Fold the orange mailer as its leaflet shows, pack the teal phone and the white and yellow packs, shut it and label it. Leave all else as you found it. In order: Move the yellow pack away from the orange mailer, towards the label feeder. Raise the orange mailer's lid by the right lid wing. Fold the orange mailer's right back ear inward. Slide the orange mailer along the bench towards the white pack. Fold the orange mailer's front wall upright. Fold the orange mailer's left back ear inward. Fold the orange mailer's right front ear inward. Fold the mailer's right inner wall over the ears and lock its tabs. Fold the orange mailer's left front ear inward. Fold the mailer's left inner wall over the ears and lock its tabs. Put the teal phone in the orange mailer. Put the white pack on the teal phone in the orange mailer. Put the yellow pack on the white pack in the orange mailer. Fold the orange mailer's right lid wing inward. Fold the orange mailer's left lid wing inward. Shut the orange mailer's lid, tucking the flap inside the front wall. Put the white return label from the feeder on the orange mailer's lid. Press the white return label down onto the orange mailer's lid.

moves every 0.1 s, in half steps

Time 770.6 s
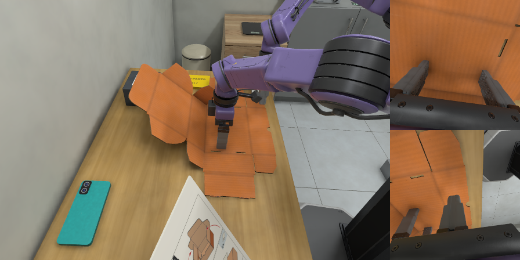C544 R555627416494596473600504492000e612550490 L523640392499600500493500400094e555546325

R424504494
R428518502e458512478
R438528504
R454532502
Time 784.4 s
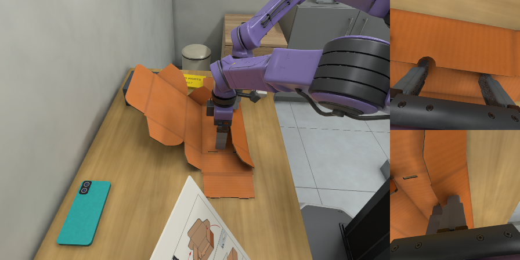C544 R535632416492595469600507496000e600552483 L522640392500600500495500400094e555546325

L472452460506500504460e494462446
L454454422512498508460e488460410
L440462394516496510460e489464382
L436470386518496512460e497468378
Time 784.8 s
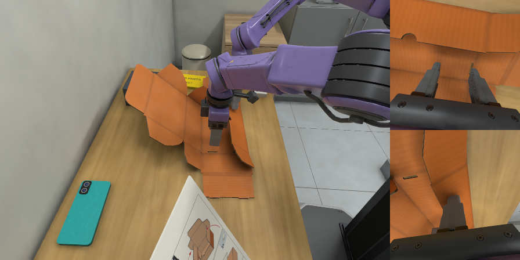C544 R535632416492595469600507496000e600552484 L515632381496600506496506400040e554539312

L434478386520494514460e503482376
L436486386520494516500e511492376
L437500386524494516500e517508376
L440514394526494520500e521520384
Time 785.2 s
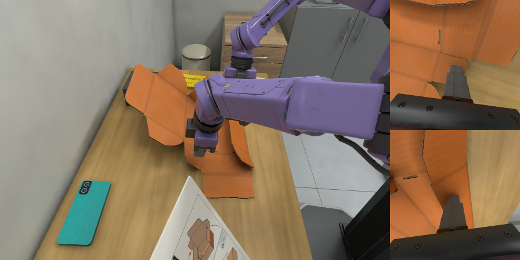C544 R535632416492595469600507496000e600552483 L504629360486597519498519402000e555537289

L442540434532492524500
L448556478536490526500
L466546506526494520500
L482524508514496510500
